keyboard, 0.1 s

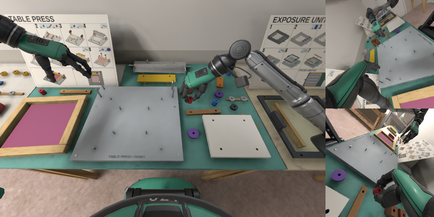R 113 375 313, -1 100 0, -100 -1 0, 12, tips 15 32 124, 24 60 126, 6 60 125, -10 42 56, -22 42 51. L -328 282 337, 0 100 0, -97 0 -26, 96, tips 15 12 123, 24 -105 124, 6 -106 125, -10 -40 66, -21 -39 60. Base. Head 0 46. Camera 441, 0 82 57, 100 0 0

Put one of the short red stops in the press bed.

R> a24 r5 w5 x12
